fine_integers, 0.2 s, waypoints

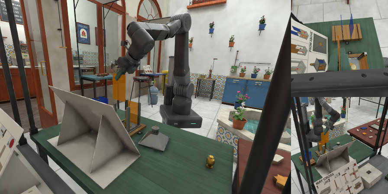R 305 -454 1103, -43 -53 -73, -77 64 0, 2. Camera 997 -379 1192, -96 10 -26, 9 99 4
30535,-45361,110292,10389,-21992,4087,240

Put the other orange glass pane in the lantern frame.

31202,-44311,109067,10355,-22032,4035,40
